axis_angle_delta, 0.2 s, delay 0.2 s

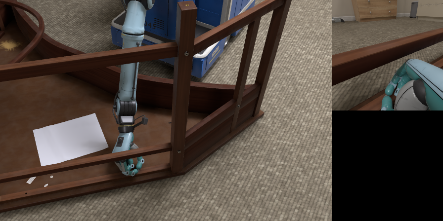R 974 314 40, 3 56 -83, 100 -6 0, 0, tips 21 43 128, 22 65 130, 8 52 89, -12 48 78, -25 46 71. Camera 1666 824 1287, -60 -34 -72, -51 86 2

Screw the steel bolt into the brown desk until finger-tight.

position: 0.0 0.0 0.1; rotation: 0.00 0.00 -1.00 9.8; thumb: 0.1 1.3 -0.6; index: 0.2 -1.1 -0.7; middle: 0.0 0.0 -0.7; ring: 0.0 0.0 -0.6; little: 0.1 0.1 -0.5
